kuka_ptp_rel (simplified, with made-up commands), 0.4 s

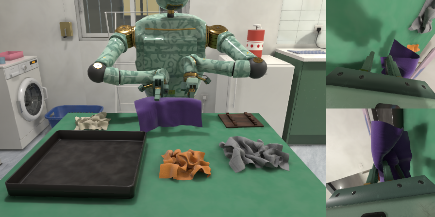R joints 75 20 -105 125 34 -136 59, 480 -38 138, 97 2 -25, -25 -2 -97, 15. L joints 76 33 -93 138 78 -128 61, 401 106 85, 55 1 -84, 83 10 55, 36. Torso joints 283. Base. Camera 1461 57 479, -93 -7 -36, -7 100 -1

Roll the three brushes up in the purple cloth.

R: PTP_REL {A1 -0.01, A2 0.00, A3 0.10, A4 0.09, A5 0.07, A6 -0.13, A7 -0.04}
R: GRIP(12.2)
L: PTP_REL {A1 -0.42, A2 -2.87, A3 3.05, A4 -2.34, A5 1.88, A6 -2.75, A7 11.64}
L: GRIP(31.6)
